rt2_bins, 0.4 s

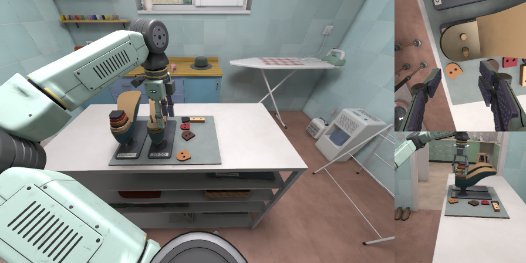R 651 129 1047, 0 0 -100, 99 -15 0, 60. Camera 240 2 1343, 75 2 -66, 2 -100 0

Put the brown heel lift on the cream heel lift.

0 155 89 88 129 129 68 116
